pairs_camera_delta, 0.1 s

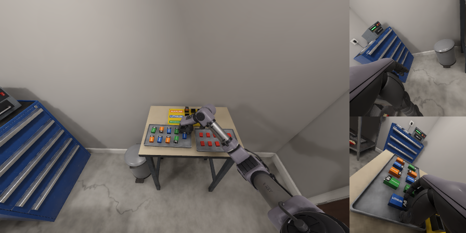R 65 102 798, -4 73 68, -96 -21 17, 19, tips 15 22 124, 23 70 126, 5 43 74, -11 40 66, -27 38 59. L -394 534 403, 0 71 70, 66 53 -53, 96, tips 15 12 123, 26 -105 124, 5 -106 125, -16 -106 122, -40 -102 103. Base. Head -41 45. Camera 655, 0 -71 -70

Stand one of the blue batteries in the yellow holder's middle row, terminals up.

R: position x=+0 y=+0 z=+0 grip=-6 thumb thumb_x=+0 thumb_y=+4 thumb_z=+1 index index_x=+0 index_y=-5 index_z=+0 middle middle_x=+0 middle_y=+0 middle_z=+0 ring ring_x=+0 ring_y=+0 ring_z=+0 little little_x=+0 little_y=-1 little_z=-1 | L: position x=+0 y=+0 z=+0 | base forward=+0 left=+0 turn_left=+0.0
